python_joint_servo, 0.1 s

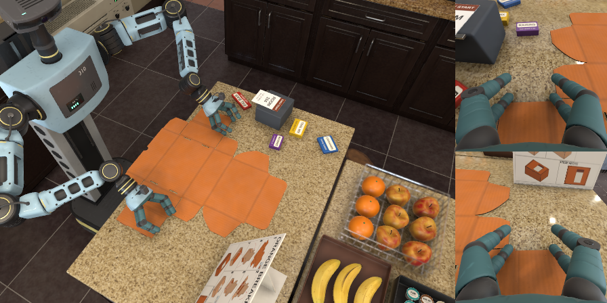R joints 53 55 -65 118 -164 72 -24, 591 -232 903, 82 -12 -55, -8 -99 10, 61, tips 19 -39 131, 19 39 131, -19 39 131, -19 -39 131. L joints 108 55 -124 113 -144 49 -4, 600 231 897, 77 0 -64, 0 -100 0, 60, tips 19 39 131, 19 -38 131, -19 -38 131, -19 40 131. Torso joints 624. Base. Camera 997 -545 1883, -28 53 -80, 89 46 -1
right.servo_j([0.930, 0.964, -1.134, 2.054, -2.857, 1.257, -0.418])
right.gripper.move(0.061)
right.move_thumb(0.019, -0.039, 0.131)
right.move_index(0.019, 0.039, 0.131)
right.move_middle(-0.019, 0.039, 0.131)
right.move_ring(-0.019, -0.039, 0.131)
left.servo_j([1.883, 0.959, -2.172, 1.980, -2.517, 0.861, -0.066])
left.gripper.move(0.060)
left.move_thumb(0.019, 0.039, 0.131)
left.move_index(0.019, -0.038, 0.131)
left.move_middle(-0.019, -0.038, 0.131)
left.move_ring(-0.019, 0.040, 0.131)
torso.move(0.624)
base.move(0.000, 0.000, 0.000)

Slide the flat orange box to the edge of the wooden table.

right.servo_j([0.929, 0.969, -1.135, 2.064, -2.857, 1.263, -0.421])
left.servo_j([1.889, 0.967, -2.172, 1.994, -2.521, 0.869, -0.066])
left.gripper.move(0.061)
left.move_thumb(0.019, 0.038, 0.131)
left.move_ring(-0.019, 0.039, 0.131)
base.move(-0.009, 0.000, 0.000)
